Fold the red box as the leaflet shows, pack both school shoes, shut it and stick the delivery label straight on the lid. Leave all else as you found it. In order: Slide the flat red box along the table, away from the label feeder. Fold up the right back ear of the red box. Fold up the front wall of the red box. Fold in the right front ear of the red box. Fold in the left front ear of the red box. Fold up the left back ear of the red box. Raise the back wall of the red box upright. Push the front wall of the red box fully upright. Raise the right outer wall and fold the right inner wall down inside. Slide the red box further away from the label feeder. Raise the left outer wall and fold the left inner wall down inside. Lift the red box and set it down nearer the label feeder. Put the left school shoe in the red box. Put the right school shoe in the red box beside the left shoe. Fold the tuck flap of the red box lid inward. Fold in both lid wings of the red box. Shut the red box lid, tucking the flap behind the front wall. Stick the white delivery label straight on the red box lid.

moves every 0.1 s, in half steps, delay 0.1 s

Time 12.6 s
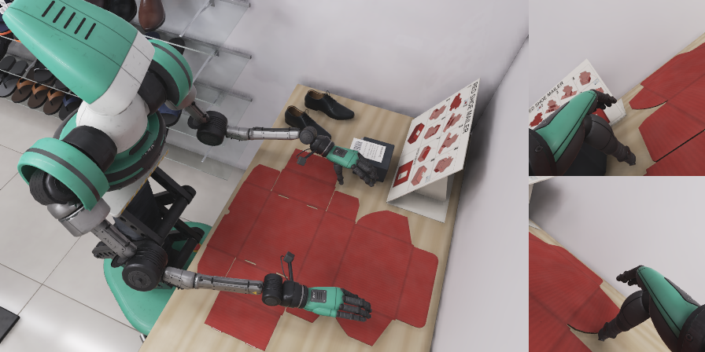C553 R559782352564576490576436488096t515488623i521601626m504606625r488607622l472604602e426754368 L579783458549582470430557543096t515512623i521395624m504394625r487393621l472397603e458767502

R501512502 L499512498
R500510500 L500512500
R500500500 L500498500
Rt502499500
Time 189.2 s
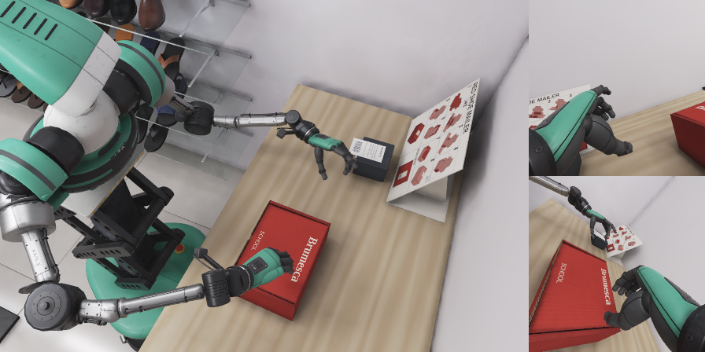C553 R508750364530594517568466565039t515516625i521570625m504570625r488575622l473577610e395719330 L558760452537562431436571529081t515496625i521373610m504427626r488426622l472417610e445762508

Rt500505500i500495500m500495500r500495500l500497500 L506524593506472466500t500489500l500503499
Rt500506500i500495500m500495500r500495500l500497500 L513524589508472472500t500490500l500504500
R500500500t500506500i500495500m500495500r500495500l500497500 L521528588508474479500t500491500l500503500
Rt500506500i500495500m500495500r500495500l500496500 L527532588508474480500t500490500
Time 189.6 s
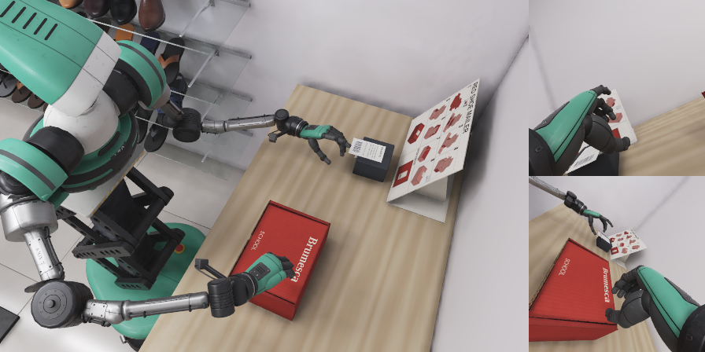C553 R508750362530594518564466569027t515522625i521564625m504564625r488568622l473573610e397720331 L560764471564552443450584521069t515486625i521373610m504431626r488430621l472425609e435767505

Rt500506500i500495500m500495500r500495500l500496500 L532532589509474484500t500498499i500504502m500501499r500479500l500485500
Rt500506500i500495500m500495500r500494500l500495500 L532532582508474487500t501488497i500511506m500504498r500481500l500481500
Rt500506500i500495500m500495500r500494500l500495500 L527528573507478489500t500498500i500506505m500499500r500505500l500503500
Rt500506500i500495500m500495500r500494500l500494500 L521522558506482492500i500508507r500512500l501511500
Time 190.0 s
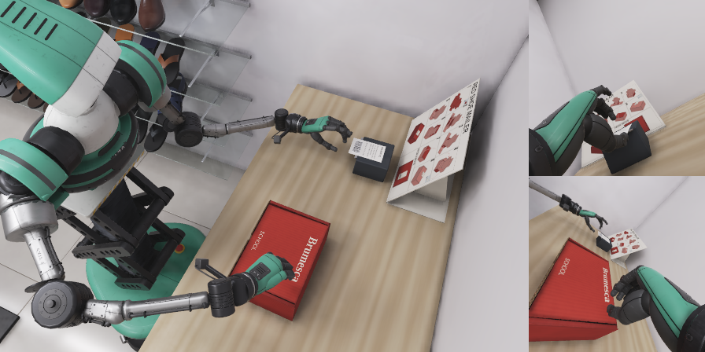C553 R508750362530594518564466569014t515529625i521558625m504558625r488562622l473568610e397720331 L566771490578546459457589517058t516478624i521378612m504432625r487415622l472414610e438767500

Rt500506500i500495500m500495500r500494500l500494500 L513512534504488494500t499502501i500508507
Rt499506500i500495500m500496500r500494500l500494500 L504504513i500513508r500505499l500501499
Rt499506500r500495500l500494500 Li500514507l500503499
Rt500506500l500494500 Li500515504
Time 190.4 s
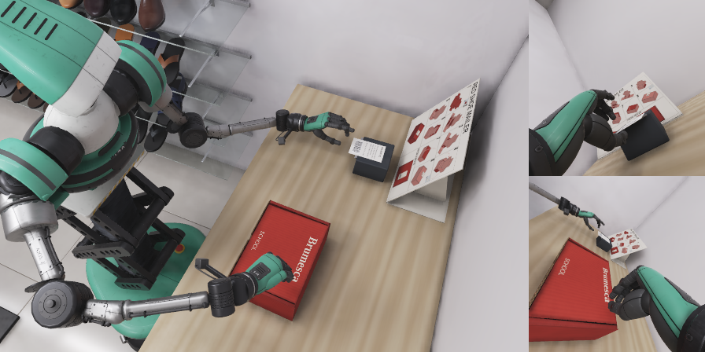C553 R508750362530594518564466569001t515537625i521552626m504552626r488554622l472561610e397720331 L569774498584544467460590516052t515476624i521388621m504430625r487427622l473425610e441766499

Rt501505498i500497498m500498499l500494499 L500500500i500512502
Rt502514495i499492497m500496498 Li500510500
Rt502517493i499490496m500495498l500498500 Li500511500
Rt501510496i499494498m500498499 Li500511500
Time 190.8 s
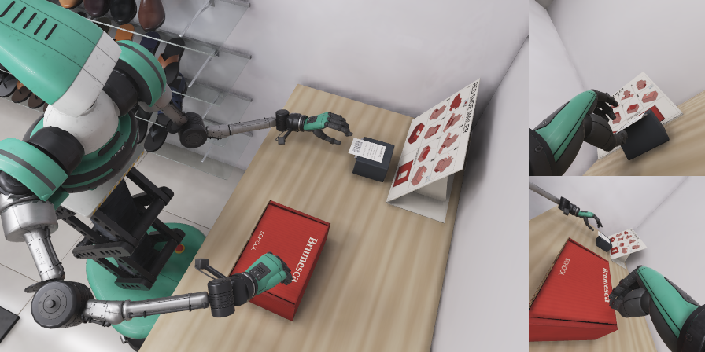C553 R508750362530594518564466569000t515541624i521551625m504550625r488551622l472553609e397720331 L569774498584544467459590516043t515476624i521405626m504430625r487430621l473428609e441766499

Rt501502499i500497499m500501500 Li500511500
Ri500498499m500501500 Li500511500
Rt501502499 Li500511500
Rm500499500 Lt500498500i500506500m500501500
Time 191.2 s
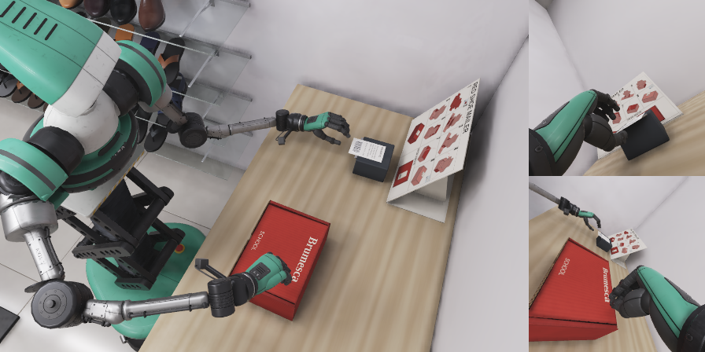C553 R508750362530594518564466569000t515542624i522551626m504550625r488551622l472553609e397720331 L569774498584544467459590516036t515476624i521420626m504430625r487430621l473428609e441766499

Lt501485497i500505499m500506499r500502500l500502500
L511502496t500498500i500504500m500504500r500503500l500504500
L525506492t500499501i500505500m500503500r500504500l500505500
L537510485i500504500r500504500
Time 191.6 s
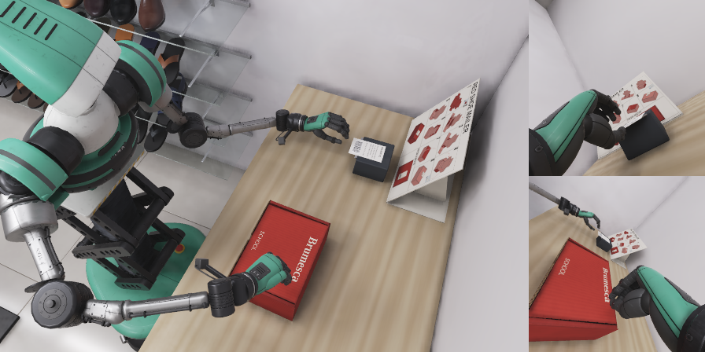C553 R508750362530594518564466569000t515541624i522551626m504549625r488551622l472553609e397720331 L570774497584544467459590516021t515467623i521428625m504435625r487431621l473430609e441765499

L541512484i500505500m500501500
L539512485t500496499i500502500m500501500
L532510489t500500499i500504500
L521506493t500501500
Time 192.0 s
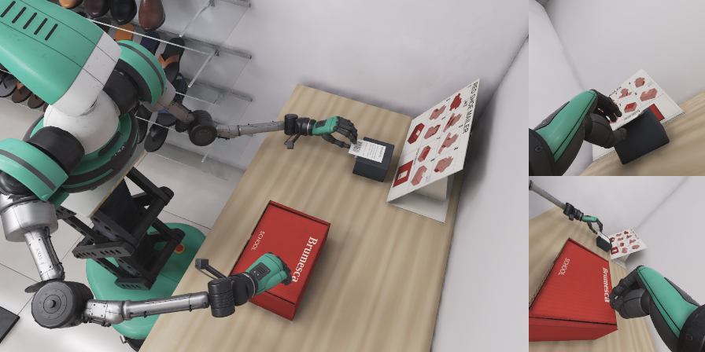C553 R508750362530594518564466569000t515541624i522551626m504549625r488551622l472553609e397720331 L578777494584544467459590516021t515470625i521433625m504436625r487435621l473433609e450761497

Ri499497499
Rt501504499
hold
hold
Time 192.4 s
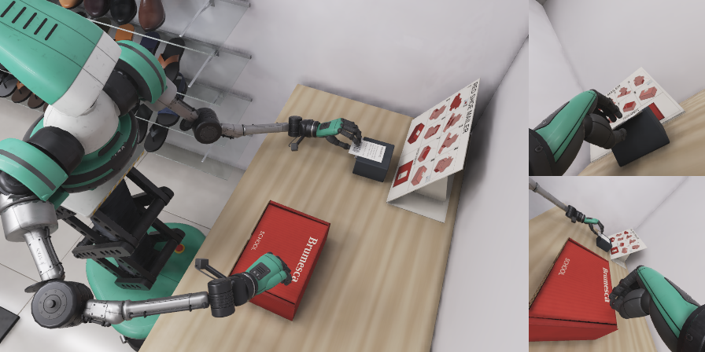C553 R508750362530594518564466569000t515541624i521551626m504549625r488551622l472553609e397720331 L580777494584544467459590516020t515471625i521436625m504436625r487435621l473433609e453758497

L503500497t500495500i500504500m500504500r500504500l500504500
Rt500503499 L507500496i500505500m500505500
L506498498t500494500i500505500m500505500r500504500l500504500
Lt500495500i500505500m500505500r500504500l500504500
Lt500495500i500505500m500505500r500504500l500504500
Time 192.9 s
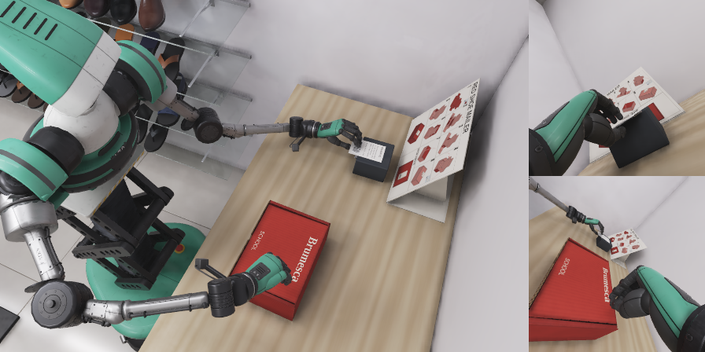C553 R508750362530594518564466569000t514541624i521551626m504549625r488551622l472553609e397720331 L581777493584544467459590516011t515466625i521441625m504440625r487439621l472437609e454757497

Rt501503499 Lt500495500i500505500m500505500r500505500l500504500
Lt500495500i500506500m500505500r500505500l500504500
Lt500495500m500505500r500505500l500504500
Lt500496498i500502498m500501499r500506500l500507500
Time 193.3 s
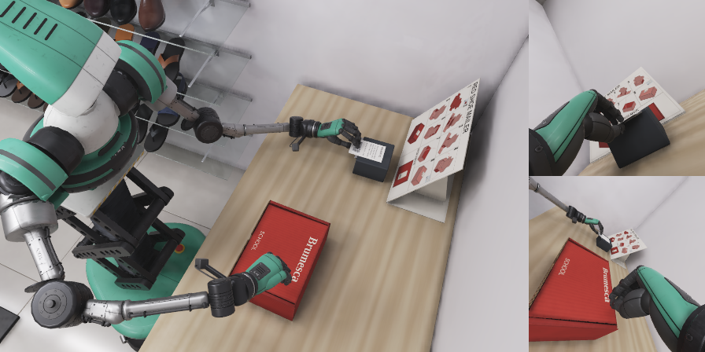C553 R508750362530594518564466569000t514541624i521551626m504549625r488551622l472553609e397720331 L581777493584544467459590516001t515461625i521446626m504446626r487445621l472442609e454757497

Lt501492496i500504497m500502498
Lt501488495i500506497r500502499
Lt501489496m500503498r501502499
hold
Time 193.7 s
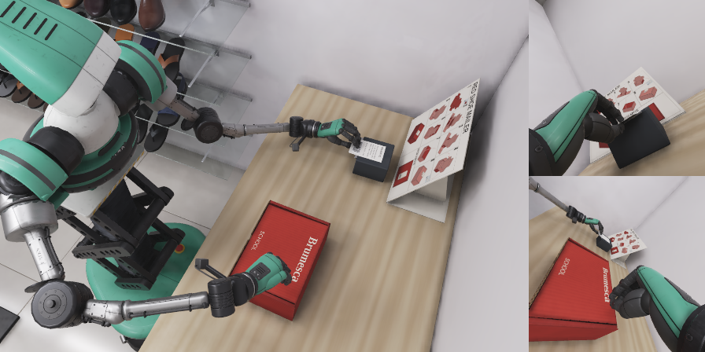C553 R508750362530594518564466569000t515541624i521551626m504549625r488551622l472553609e397720331 L581777493584544467460590516000t515460624i521447625m504446625r487449622l472449609e454757497

Lr501502499
hold
L500496500
L499486503r500501499
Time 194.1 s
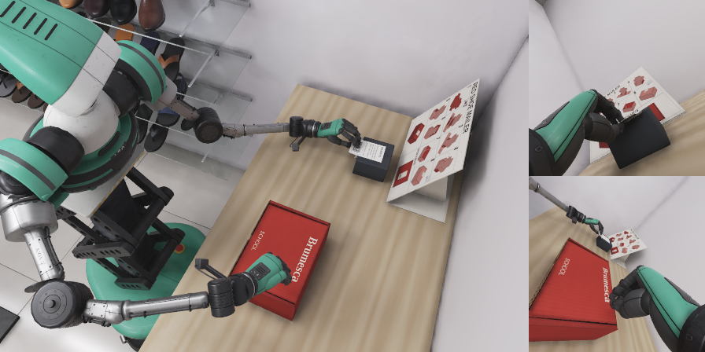C553 R508750362530594518564466569000t515541624i521551626m504549625r488551622l472553609e397720331 L581777493584544467460590516000t515459624i521447625m504446625r488448621l472449609e454757497

L498474501
L494464502
L484446503501500504500e468522519
L471422501503502509500e451530544
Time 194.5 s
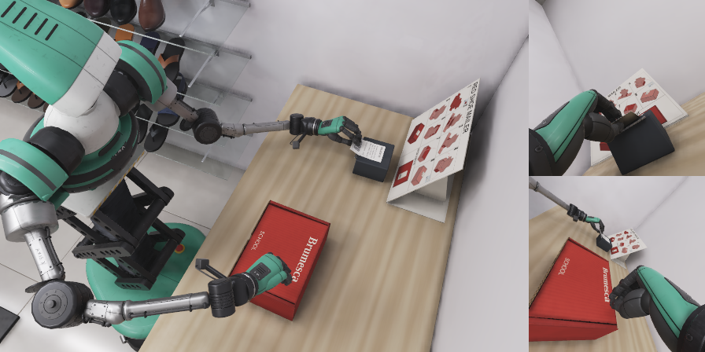C553 R508750362530594518564466569000t515541624i521551626m504549625r488551622l472553609e397720331 L581773493584544467459590516000t515458623i521447625m504446625r488449621l472449609e453759497

L459406490506504513500
L448408475506504517500
L441422456506504517500e451502582
L439438436506506517500e464506537
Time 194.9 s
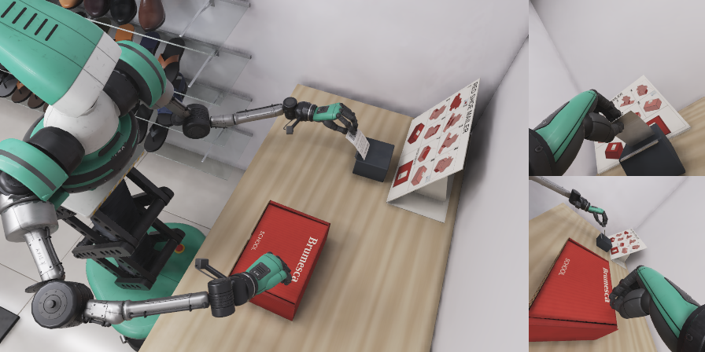C553 R508750362530594518564466569000t515541624i521551626m504549625r488551622l472553609e397720331 L574757492579553468452585521000t515458623i521447625m504446625r488449621l472449609e442763510

L438454422506506517500e472518480
L437468411506504519500
L436474410506502517500
L436478410504502513500e474520441
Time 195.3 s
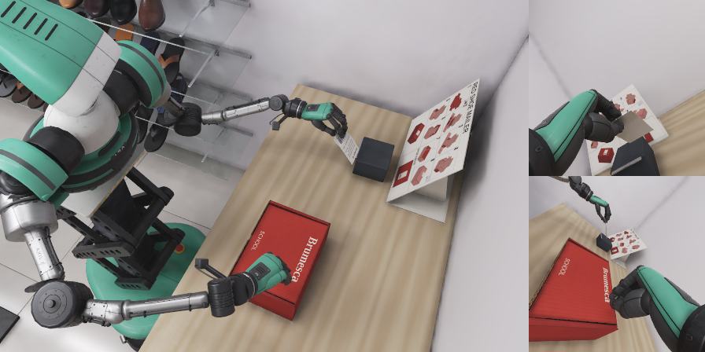C553 R508750362530594518564466569000t515541624i521551626m504549625r488551622l472553609e397720331 L561748477571563468443578526000t515458623i521447625m504446625r488449621l472449609e435766510

L438482409503500508500t501493498i499506498m500503499r500499500e475514468
L440486408e475510494
L442488408e478506503
L442490408e480504498
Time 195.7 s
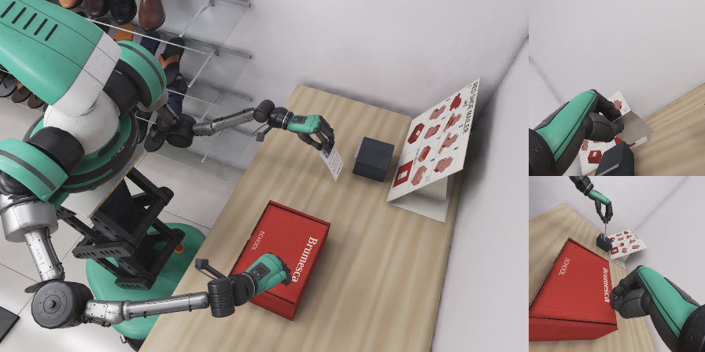C553 R508750362530594518564466569000t515541624i521551626m504549625r488551622l472553609e397720331 L548744458567568470438573528000t515458624i521447625m504446625r488448621l472449609e430770502

L443494405499502498500e484504495
L445498404e486506490
L445500404497502497500e491504486
L445502404497500497500e493504485
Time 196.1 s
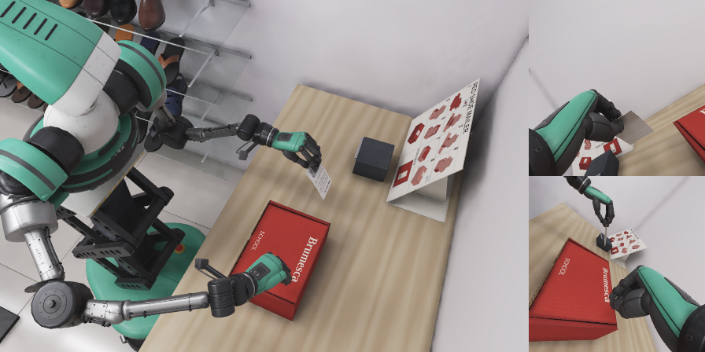C553 R508750362530594518564466569000t515541624i521551626m504549625r488551622l472553609e397720331 L536743439567567469439574528000t515458624i521447625m504447625r488448621l472449609e427771500

L446508402498500494500e497502484
L445510398497500492500e501500483
L443514392494500489500e502500480
L443518391493500485500t501492497i500507497m501504498r500499500l500501500e504500475
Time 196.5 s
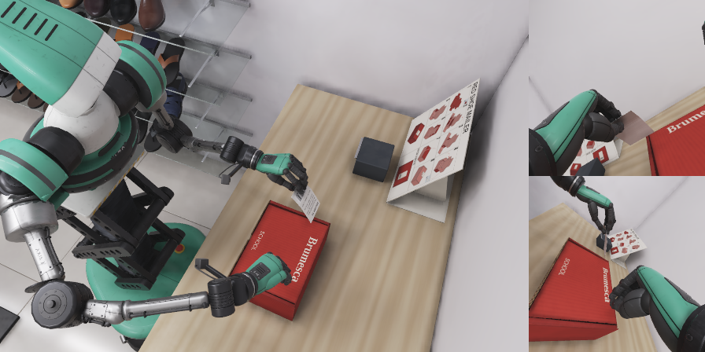C553 R508750362530594518564466569000t515541624i521551626m504549625r488551622l472553609e397720331 L525744419570564468442577527000t515458624i521447625m504447625r488448621l472449609e425771497

L445522392492502482500e508500474
L448524401492502482500e516496478
L452530419491500484500e523494486
L460532442493500485500e530490496
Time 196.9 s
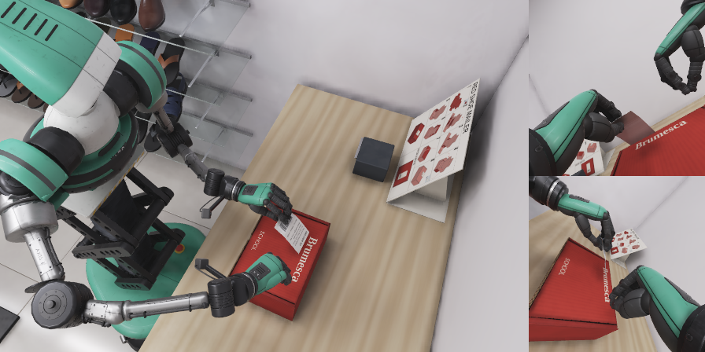C553 R508750362530594518564466569000t515541624i521551626m504549625r488551622l472553609e397720331 L514748398576554465451584523000t515458624i522448625m505447625r488447621l472450609e427771492

L467540465494500489500e530492509
L475546483496500493500e527492516
L479550494496500495500e516494518
L484544501498500494500e505498515
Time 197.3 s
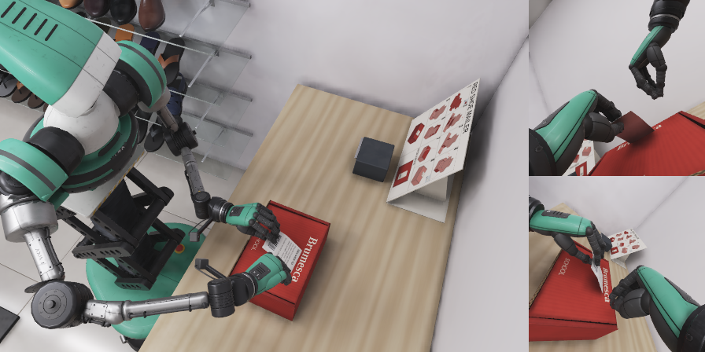C553 R508750362530594518564466569000t515541624i521551626m504549625r488551622l472553609e397720331 L507756389580546463458589520000t515458624i522448625m505447625r488447621l472450609e432770492

L487534504499500496500
L492518503
hold
hold
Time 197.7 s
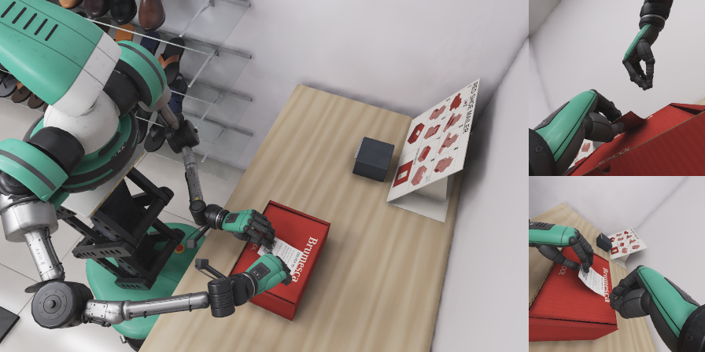C553 R508750362530594518564466569000t515541624i521551626m504549625r488551622l472553609e397720331 L504763389582544462460590518000t515459624i522448625m505447625r488447621l472450609e433769495

hold
hold
R539514535
R573528568
R580540581e579508560
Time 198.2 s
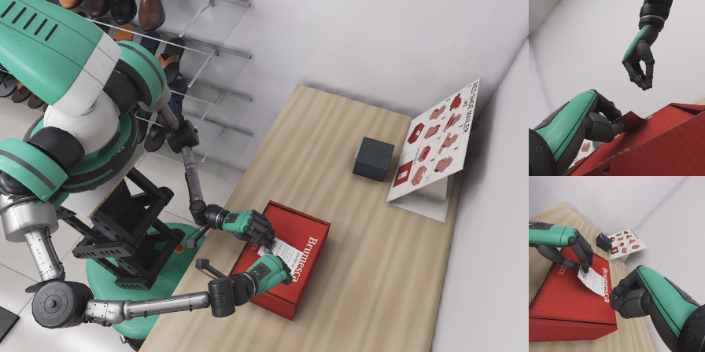C553 R510751364530594518564466569000t515541624i521551626m504549625r488551622l472553609e399720332 L504763389582544462460590518000t515459624i522448625m505447625r488447621l472450609e433769495

R561542562e556506549 L503500501500498500500
R533542537
R511544522
R501540508 Lt502492497
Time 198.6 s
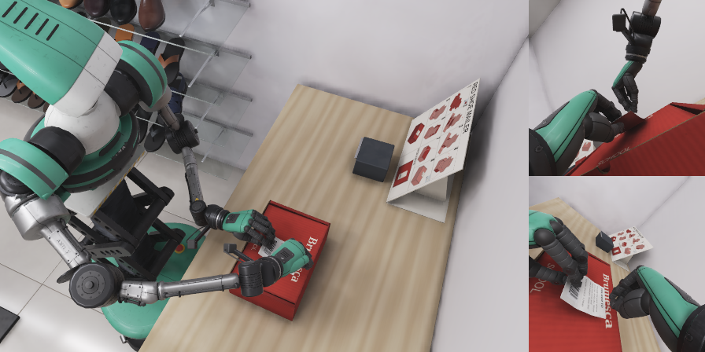C553 R523759377529594518564466569000t515541624i521551626m504549625r488551622l472553609e412722343 L505763389582544463460590518000t515459624i522448625m505447625r488447621l472450609e432770494

R498534507
R499522503
R498510501t501508497i500495498m500498499 L500500500
Rt503520491i499487495m501494497
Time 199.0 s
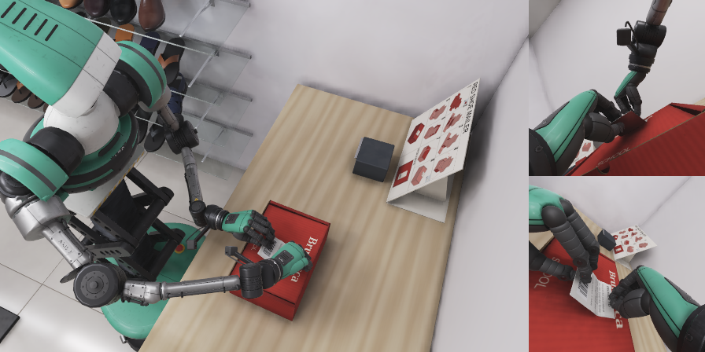C553 R523765378530594518564466569000t515543623i521552626m504550625r488551622l472553609e412725344 L504763389582544463460590518000t516459624i522448625m505447625r488447621l472450609e432770494

Rt505531482i498480490m501491495
Rt505531482m501491495
Rt503521488i498486493m500494496
R500504500t504521489i499485493
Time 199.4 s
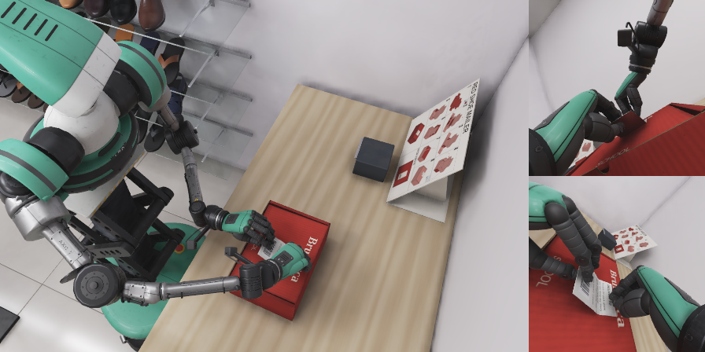C553 R523766378530594518564466569000t513547621i521550625m504549625r488551622l472553609e412726344 L504763389582544463460590518000t516459624i522448625m505447625r488447621l472450609e432770494

Rt505527484i497482491m501492495
R500504500
R502504499i501483491m503490495
R500506500t507523486
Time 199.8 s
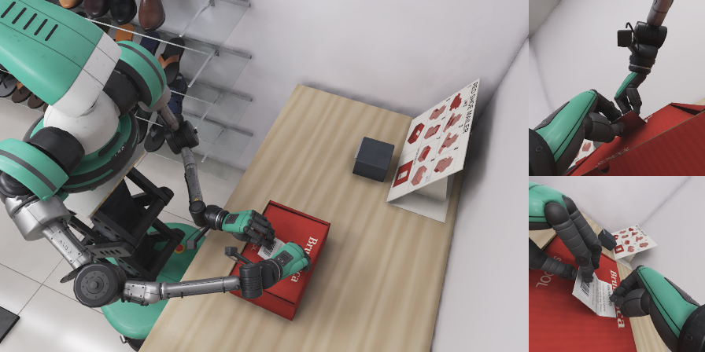C553 R523766378530594518564466569000t512552619i519548624m501551625r488551622l472553609e412726344 L504763389582544463460590518000t516459624i522448625m505447625r488447621l472450609e432770494

Rt507523487i499482491
Rt506520488i500485493m503491495
R496508501t504512493i500490496m502493497
R493508504t502504496i501494498m501495498
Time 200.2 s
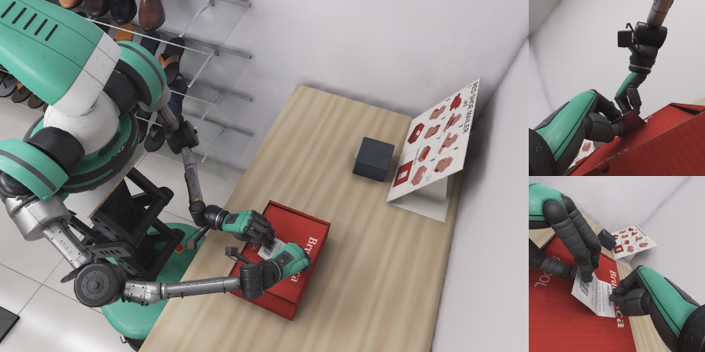C553 R523766378530594518564466569000t513552620i520548624m503551625r488551622l472553609e412726345 L504763389582544463460590518000t516459624i522448625m505447625r488447621l472450609e432770494

R488508508t501496500i502499500m501497499
R484508508t499491502i500503501m501499500
R485510507
hold
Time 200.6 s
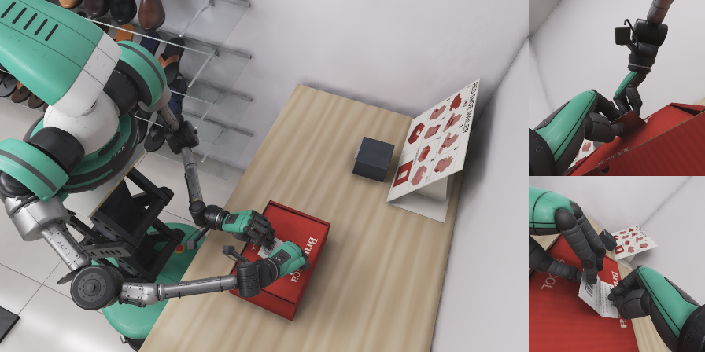C553 R521766379530593518564466569000t514549619i523548625m504550625r488551622l472553609e410726343 L504763389582544463460590518000t516459624i522448625m505447625r488447621l472450609e432770494

Rt498494501i501502501
Rt498493501i501503501
hold
Ri501503501 Lt501494498i499505498m500503499
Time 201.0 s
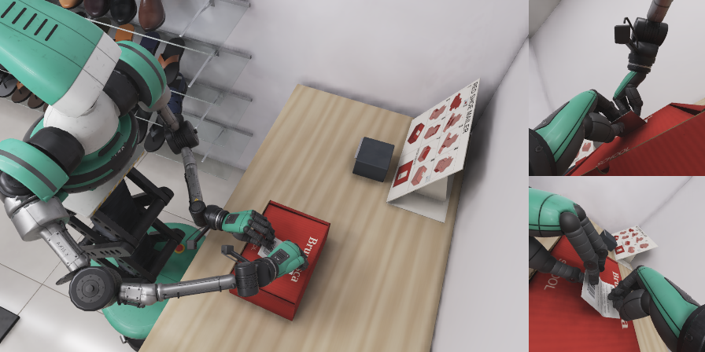C553 R521766379531593518564466569000t514547619i524549625m504549624r488551622l472553609e409726343 L504763389582544463460590518000t516459624i522448625m505447625r488447621l472450609e432770494

Rt497494501 Lt500498499i500502499m500501499
Rm500501501 Lt500501500i500499500m500499500l500499500
Lt500501500i500498500m500498500r500498500l500498500
Ri501503501 Lt500502500i500498500m500498500r500497500l500497500
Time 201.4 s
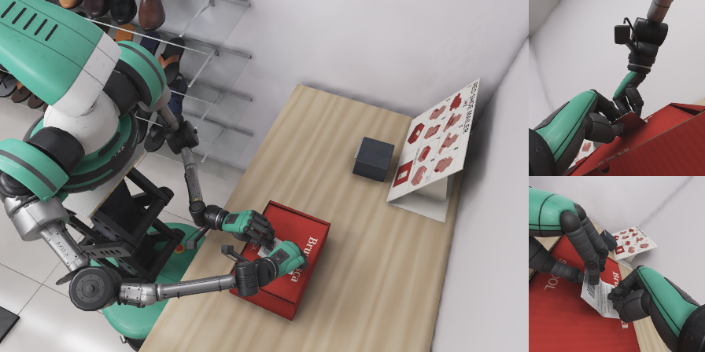C553 R521766379531593518564466569000t514546618i524549625m504549624r488551622l472553609e409726343 L504763389582544463460590518000t516460624i522447625m505446625r488447621l472450609e432770494

R498508501 Lt500503500i500497500m500497500r500496500l500497500
Ri501503501 Lt500506500i500493500m500494500r500494500l500494500
Rt497496501 Lt500512500i500490500m500491500r500491501l500486500
Ri500501500 Lt499512500m500492500r500492501l500488500
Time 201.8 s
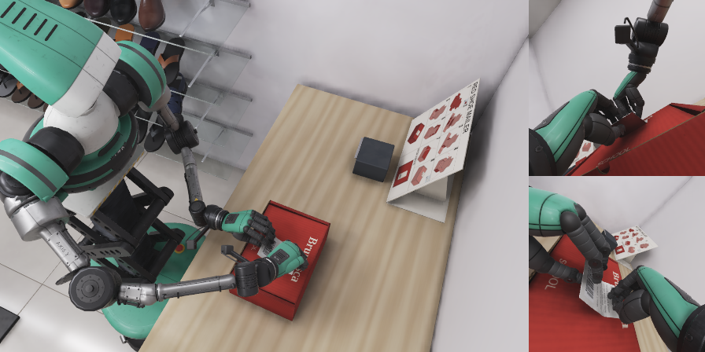C553 R521766379531593518564466569000t513543619i525551626m504549624r488551622l472553609e409726343 L504763389582544463460590518008t516465624i522442625m505441625r488441621l472444609e432770494

Ri499499500m500500501 Lt499511500m500495501l500491500
Ri498498500
Lr500499500
Ri498498499
